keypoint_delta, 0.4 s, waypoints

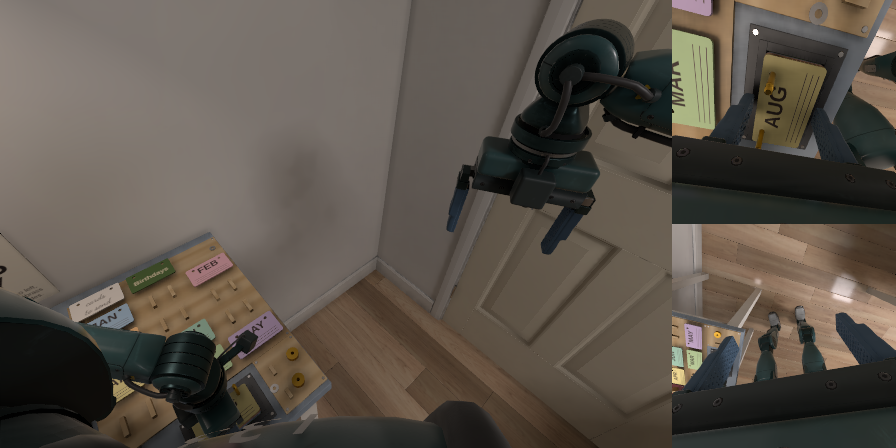R 219 293 299, 0 100 0, 94 0 -35, 110. L -190 602 166, -1 100 0, 65 0 -76, 66. Base. Head 20 43. Camera 629, 0 68 73, 100 0 0

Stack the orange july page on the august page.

R500500500 L497476501500500501500500501 E499500
